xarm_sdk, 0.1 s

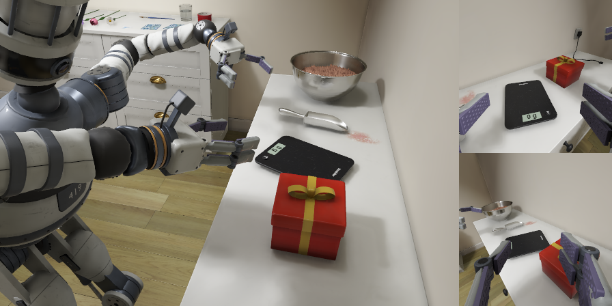R 434 36 242, 51 82 -26, 83 -55 -13, 71. L 371 414 201, 79 -54 -29, -56 -83 2, 120. Camera 595 -480 569, -26 79 -55, 95 31 0
right.set_servo_cartesian([433.9, 35.8, 242.1, -154.6, -73.0, 31.8])
right.set_gripper_position(501)
left.set_servo_cartesian([371.3, 414.3, 200.8, 176.0, -73.0, -30.1])
left.set_gripper_position(850)

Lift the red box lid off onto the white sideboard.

right.set_servo_cartesian([460.6, 47.6, 227.1, -160.5, -67.9, 28.4])
right.set_gripper_position(456)
left.set_servo_cartesian([371.4, 414.1, 200.8, 175.9, -73.1, -30.1])
